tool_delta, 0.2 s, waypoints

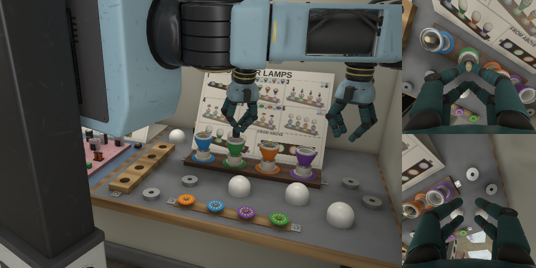R 369 298 755, 0 100 0, 71 0 -70, 20, tips 19 -18 131, 19 18 131, -19 18 131, -19 -18 131. L 111 323 868, -3 99 16, 98 0 18, 6, tips 19 11 130, 19 -12 130, -19 -6 131, -19 5 131. Base. Camera 469, 0 38 93, 100 -1 0

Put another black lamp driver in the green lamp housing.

R500500500500500500499t500500500i500499500m500499500r500500500 L496501528500500500494t500491495i500516492m500517490r500482490 B500500500
